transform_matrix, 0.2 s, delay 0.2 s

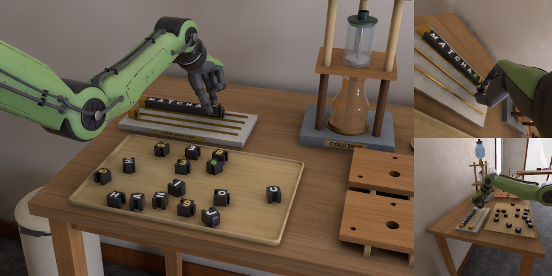R 710 -241 69, 5 -28 -96, 98 20 -1, 10, tips 15 29 124, 16 62 126, 7 45 63, -10 42 56. Base. Camera -246 -778 596, 76 44 -49, 50 -87 0
matrix: -0.193 0.980 0.047 0.710 0.940 0.198 -0.279 -0.241 -0.283 -0.010 -0.959 0.069; gripper: 0.010; thumb: 0.015 0.029 0.124; index: 0.016 0.062 0.126; middle: 0.007 0.045 0.063; ring: -0.010 0.042 0.056
base: 0.000 0.000 0.000

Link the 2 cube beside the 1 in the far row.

matrix: -0.203 0.977 0.058 0.759 0.936 0.211 -0.283 -0.246 -0.289 -0.004 -0.957 0.063; gripper: 0.000; thumb: 0.017 0.045 0.119; index: 0.018 0.045 0.120; middle: 0.007 0.045 0.064; ring: -0.011 0.043 0.056
